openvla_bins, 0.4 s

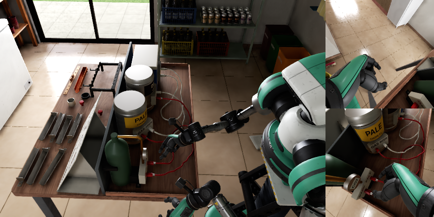R -6 202 1128, -61 77 19, -9 -30 95, 27, tips 15 18 125, 15 76 125, 6 43 74, -10 40 66, -21 39 59. L 5 376 944, -52 14 85, 37 -86 36, 28, tips 15 -17 125, 15 -76 126, 7 -44 74, -10 -40 66, -21 -39 60. Base. Camera 1080, 0 -73 -68

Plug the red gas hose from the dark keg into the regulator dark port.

123 96 147 143 82 109 72 128 128 128 128 128 128 128 128 128 128 128 128 128 128 128 128 128 128 128 128 128 73 128 128 128 128 128 128 128 128 128 128 128 128 128 128 128 128 128 128
